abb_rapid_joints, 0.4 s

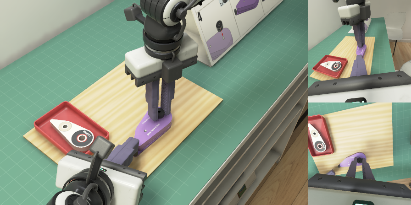R joints 107 43 -108 102 -79 82 -80, 461 -203 45, 0 0 -100, -69 -72 0, 19. L joints 76 29 -86 86 -52 44 -62, 486 -90 60, -7 -87 -49, -100 7 0, 0. Torso joints 302. Base. Camera 346 326 652, 16 -66 -73, -97 -26 3
T_ROB_R: MoveAbsJ [107.2,43.2,-107.6,102.1,-78.8,82.1,-80.3], vmax, fine, tool0;
T_ROB_R: g_MoveTo 19.4;
T_ROB_L: MoveAbsJ [76.0,29.1,-86.1,86.0,-51.6,43.6,-61.6], vmax, fine, tool0;
T_ROB_L: g_MoveTo 0.0;
Set_torso [302.5];
Set_base [0.0,0.0,0.0];

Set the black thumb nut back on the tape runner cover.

T_ROB_R: MoveAbsJ [108.2,42.9,-109.4,102.1,-78.2,80.8,-80.5], vmax, fine, tool0;
T_ROB_R: g_MoveTo 0.4;
T_ROB_L: MoveAbsJ [76.1,29.1,-86.1,86.0,-51.6,43.6,-61.5], vmax, fine, tool0;
T_ROB_L: g_MoveTo 0.1;
Set_torso [301.5];
Set_base [-0.2,0.0,0.0];
